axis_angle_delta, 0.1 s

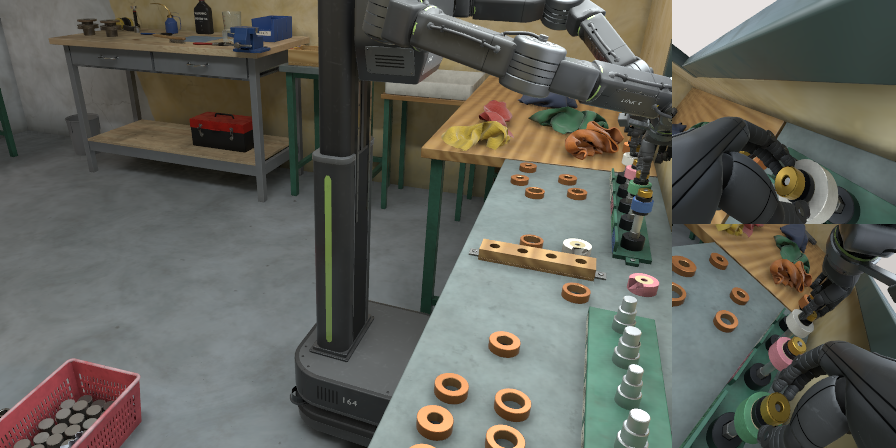R 611 -55 142, -1 0 -100, 5 100 0, 31, tips 13 17 104, 20 61 106, 6 61 105, -8 34 55, -18 32 49. L 610 145 138, 0 -1 -100, -43 -90 1, 31, tips 13 -18 104, 20 -61 105, 5 -61 105, -8 -34 55, -18 -32 50. Base. Camera 442 -1351 563, -35 83 -43, 92 39 0

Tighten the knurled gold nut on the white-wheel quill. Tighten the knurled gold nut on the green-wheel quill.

right position: -0.1 0.1 0.0; rotation: 0.16 -0.12 0.98 2.8; gripper: 3.1; thumb: 0.0 0.0 0.0; ring: 0.0 0.0 0.0; little: 0.0 0.0 -0.1
left position: 0.0 0.0 0.2; rotation: 0.16 -0.06 0.99 2.4; gripper: 3.1; thumb: 0.0 0.0 0.0; index: 0.0 0.0 0.0; middle: 0.0 0.1 0.0; ring: 0.0 -0.1 -0.1; little: 0.0 0.0 -0.1
base: 0.0 0.0 0.0
